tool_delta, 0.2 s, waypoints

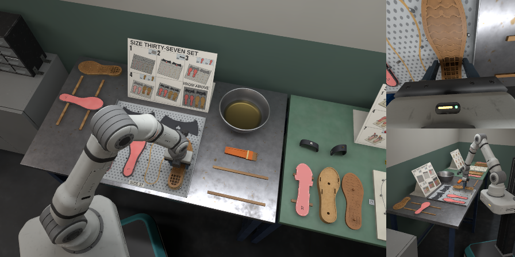R -62 1213 483, 0 100 -1, 97 0 -23, 60. Base. Camera 2105, 0 88 48, 100 0 0

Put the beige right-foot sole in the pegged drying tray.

R502499514500500501487
